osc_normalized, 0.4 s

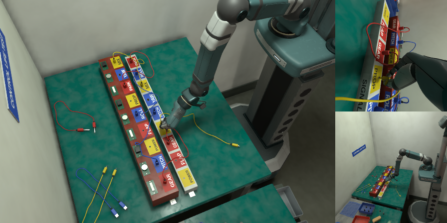R 633 78 73, 48 -39 -78, 67 74 4, 3, tips 15 31 125, 16 53 126, 6 45 64. Base. Camera 879 729 1226, -21 -51 -83, -92 38 0

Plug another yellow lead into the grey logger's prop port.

[0.005, 0.020, -0.022, -0.001, -0.007, 0.001, 1.00, 0.000, 0.000, 0.000, 0.000, 0.000, 0.000, 0.000, 0.000, 0.000, 0.000, 0.000, 0.000]
